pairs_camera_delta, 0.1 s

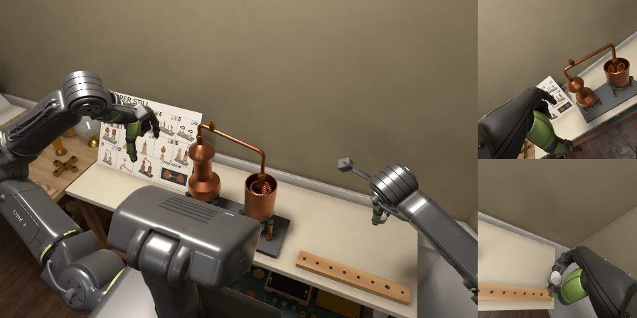R 339 135 783, 0 75 66, 69 -48 54, 25, tips 15 26 124, 23 67 125, 6 67 125, -10 43 56, -22 42 51. L -226 -35 790, -1 74 67, -38 62 -69, 54, tips 15 0 124, 15 -95 125, 6 -43 74, -10 -40 66, -21 -40 60. Base. Camera 909, 1 -74 -67

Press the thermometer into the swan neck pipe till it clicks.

R: position x=-43 y=-30 z=+5 rotation rx=+0.1 ry=-5.4 rz=-4.6 grip=-15 thumb thumb_x=+0 thumb_y=+13 thumb_z=-3 index index_x=-1 index_y=-6 index_z=-2 middle middle_x=+0 middle_y=-7 middle_z=-2 ring ring_x=+0 ring_y=+0 ring_z=+0 little little_x=+0 little_y=+0 little_z=+0 | L: position x=-3 y=+4 z=+2 rotation rx=-0.2 ry=-0.2 rz=+0.3 grip=+1 thumb thumb_x=+0 thumb_y=+0 thumb_z=+0 index index_x=+0 index_y=+0 index_z=+0 middle middle_x=+0 middle_y=+0 middle_z=+0 ring ring_x=+0 ring_y=+0 ring_z=-1 little little_x=+0 little_y=+0 little_z=+0 | base forward=+0 left=+0 turn_left=+0.0
